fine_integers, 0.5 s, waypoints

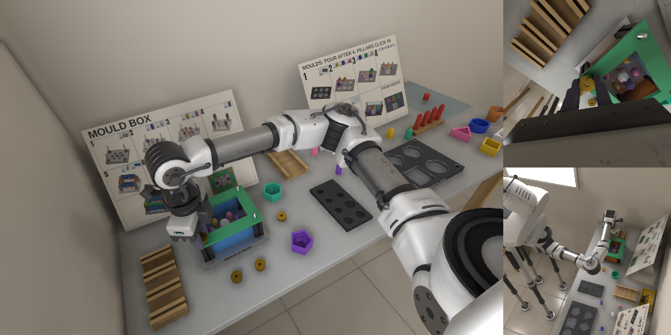R 599 274 103, 0 0 -100, 85 -52 0, 26. Base. Camera 237 259 597, 70 -25 -67, -43 -90 -11
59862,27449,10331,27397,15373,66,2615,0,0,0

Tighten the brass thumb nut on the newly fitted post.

59761,27509,10321,31291,-2514,54,6,-11,3,0
